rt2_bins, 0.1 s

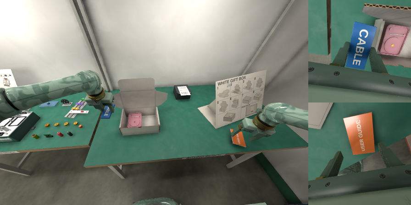R 379 -501 67, 3 6 -100, -37 -93 -7, 81. L 544 218 161, 14 0 -99, -7 -100 -1, 45. Base. Camera 152 -7 586, 71 -6 -70, -8 -100 0

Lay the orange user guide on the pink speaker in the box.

0 131 126 125 126 130 125 67 128 106 124 128 128 130 153 128 128 128
